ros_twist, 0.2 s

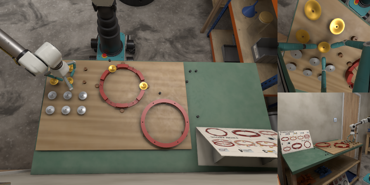R 494 -174 26, 0 1 -100, -1 100 1, 50, tips 0 -31 170, 27 16 170, -28 16 170. Base. Camera 898 151 1020, -33 5 -94, 0 100 6

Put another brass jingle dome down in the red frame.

twist: {linear: {x: -0.003, y: -0.003, z: -0.053}, angular: {x: 0.00, y: 0.00, z: 0.00}}
gripper: {position: 0.050}
thumb: {thumb_x: 0.000, thumb_y: 0.000, thumb_z: 0.000}
index: {index_x: 0.000, index_y: 0.000, index_z: 0.000}
middle: {middle_x: 0.000, middle_y: 0.000, middle_z: 0.000}
cmd_vel: {linear: {x: 0.000, y: 0.000}, angular: {z: 0.00}}
